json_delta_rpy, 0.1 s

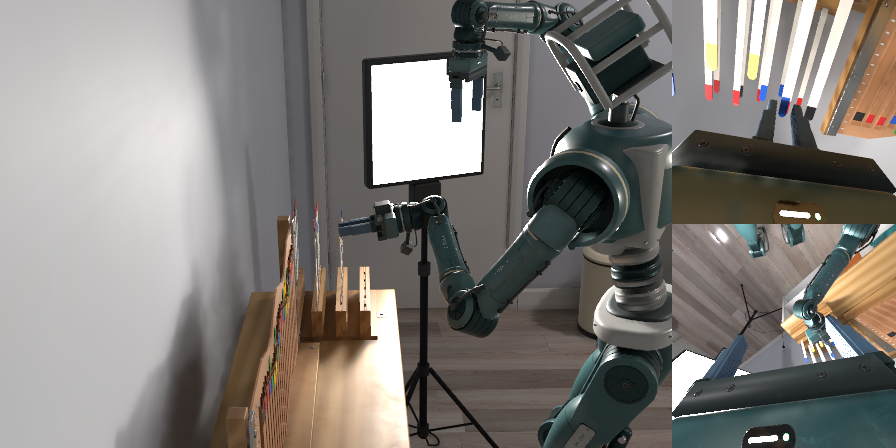R 352 -6 427, 0 0 -100, 0 100 0, 110. L 583 149 166, 87 47 -17, -48 88 0, 21. Base. Camera -302 1728 849, 47 -81 -35, -87 -49 -3

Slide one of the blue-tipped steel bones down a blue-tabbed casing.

{"left": {"grip": 0.00}}
